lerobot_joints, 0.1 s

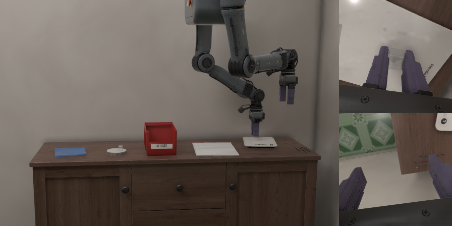R joints 8 -6 -38 90 1 -99 38, 391 33 1075, 0 0 -100, 0 100 0, 94. L joints -8 -3 14 74 2 -65 -16, 325 311 858, 0 0 -100, 1 100 0, 23. Torso joints 743. Base. Camera -409 -2116 1380, 11 98 -16, 99 -11 0
{"right_j1.pos": 7.5, "right_j2.pos": -5.8, "right_j3.pos": -38.4, "right_j4.pos": 89.8, "right_j5.pos": 0.5, "right_j6.pos": -99.2, "right_j7.pos": 38.3, "right_grip.pos": 100, "left_j1.pos": -8.4, "left_j2.pos": -3.0, "left_j3.pos": 13.6, "left_j4.pos": 74.1, "left_j5.pos": 2.2, "left_j6.pos": -65.5, "left_j7.pos": -16.5, "left_grip.pos": 25, "t1.pos": 742.9, "forward.pos": 0.0, "left.pos": 0.0, "turn_left.pos": 0.0}

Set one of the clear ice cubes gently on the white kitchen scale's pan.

{"right_j1.pos": 7.5, "right_j2.pos": -5.9, "right_j3.pos": -38.3, "right_j4.pos": 89.7, "right_j5.pos": 0.5, "right_j6.pos": -99.3, "right_j7.pos": 38.2, "right_grip.pos": 100, "left_j1.pos": -6.7, "left_j2.pos": -2.6, "left_j3.pos": 13.8, "left_j4.pos": 69.3, "left_j5.pos": 2.0, "left_j6.pos": -62.2, "left_j7.pos": -16.3, "left_grip.pos": 22, "t1.pos": 742.9, "forward.pos": 0.0, "left.pos": 0.0, "turn_left.pos": 0.0}
